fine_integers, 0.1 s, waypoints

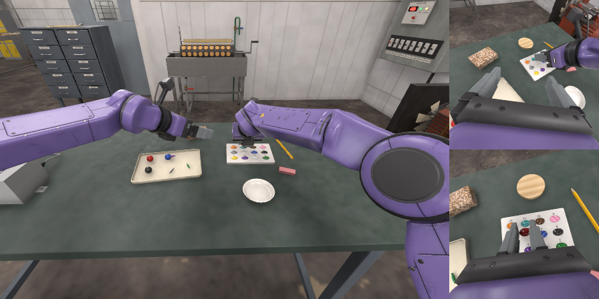R 736 -56 58, 67 2 -74, 3 -100 0, 24. L 648 100 152, 66 -52 -55, -62 -78 0, 94. Base. Camera 138 2 435, 82 2 -58, 2 -100 0
73643,-5555,5784,-29184,-493,-11296,2403,64776,10022,15173,23769,-8255,12879,9400,0,0,0

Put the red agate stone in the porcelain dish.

68134,-6388,7575,-29211,-381,-11278,2140,64743,10000,15136,23801,-8206,12973,9400,33,0,1
